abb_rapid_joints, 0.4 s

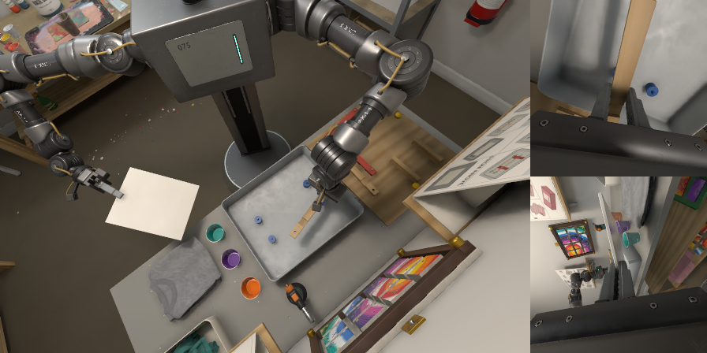R joints 50 101 -99 114 17 33 -32, 384 -450 199, 63 71 -31, -14 -29 -95, 3. L joints 96 29 -113 96 -70 3 -76, 537 234 111, 0 1 -100, -79 -61 0, 23. Torso joints 770. Base. Camera 757 89 915, -39 -4 -92, 22 97 -14
T_ROB_R: MoveAbsJ [49.6,101.2,-98.7,114.4,17.2,33.2,-32.4], vmax, fine, tool0;
T_ROB_R: g_MoveTo 3.0;
T_ROB_L: MoveAbsJ [95.5,28.6,-112.9,95.6,-69.8,3.0,-75.8], vmax, fine, tool0;
T_ROB_L: g_MoveTo 22.9;
Set_torso [769.9];
Set_base [0.0,0.0,0.0];

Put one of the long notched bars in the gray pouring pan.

T_ROB_R: MoveAbsJ [49.6,101.1,-98.9,114.3,17.6,33.5,-32.3], vmax, fine, tool0;
T_ROB_R: g_MoveTo 0.2;
T_ROB_L: MoveAbsJ [92.0,23.3,-115.1,89.8,-65.7,1.8,-89.8], vmax, fine, tool0;
T_ROB_L: g_MoveTo 0.2;
